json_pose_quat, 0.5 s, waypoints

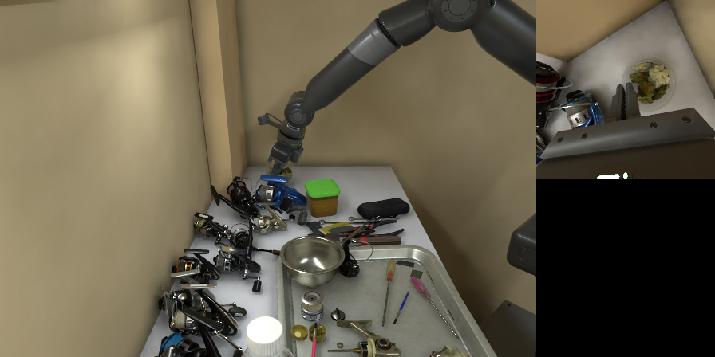R 703 367 806, 42 7 -91, 45 -88 15, 4. Camera -125 1036 1295, 71 -56 -43, -63 -78 -5
{"arm": {"position": [0.703, 0.367, 0.806], "rotation": [0.021, 0.945, 0.244, 0.217], "gripper": 0.004}}

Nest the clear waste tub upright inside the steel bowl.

{"arm": {"position": [0.702, 0.367, 0.887], "rotation": [0.020, 0.945, 0.243, 0.217], "gripper": 0.000}}
